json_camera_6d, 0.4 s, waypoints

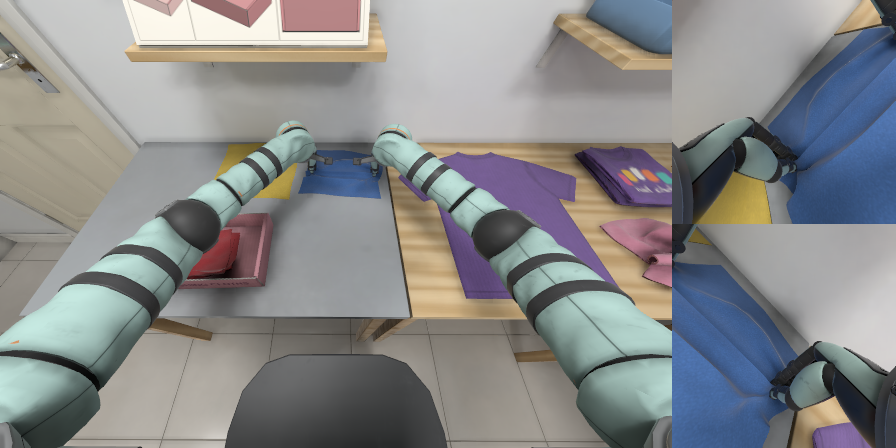R 121 -165 711, -1 54 84, 6 -84 54, 0, tips 12 32 104, 18 40 105, 4 40 104. L -76 -175 718, 0 54 84, -6 84 -54, 0, tips 12 -35 104, 18 -42 106, 3 -40 104. Base. Head 0 45. Camera 1281, 0 -54 -84
{"right": {"position": [0.121, -0.165, 0.711], "rotation": [-0.998, -0.058, 0.027, 0.063, -0.840, 0.539], "gripper": 0.000, "thumb": [0.012, 0.032, 0.104], "index": [0.018, 0.040, 0.105], "middle": [0.004, 0.040, 0.104]}, "left": {"position": [-0.076, -0.175, 0.718], "rotation": [0.998, 0.055, -0.032, -0.064, 0.840, -0.539], "gripper": 0.000, "thumb": [0.012, -0.035, 0.104], "index": [0.018, -0.042, 0.106], "middle": [0.003, -0.040, 0.104]}, "base": [0.000, 0.000, 0.000], "head": [0.001, 0.787]}

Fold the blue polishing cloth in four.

{"right": {"position": [0.122, -0.167, 0.708], "rotation": [-0.998, -0.055, 0.033, 0.063, -0.841, 0.538], "gripper": 0.000, "thumb": [0.019, 0.072, 0.077], "index": [0.014, 0.013, 0.086], "middle": [0.005, 0.026, 0.096]}, "left": {"position": [-0.076, -0.177, 0.713], "rotation": [0.998, 0.056, -0.031, -0.064, 0.843, -0.533], "gripper": 0.000, "thumb": [0.020, -0.074, 0.076], "index": [0.014, -0.013, 0.087], "middle": [0.005, -0.026, 0.096]}, "base": [0.000, 0.000, 0.000], "head": [0.002, 0.787]}
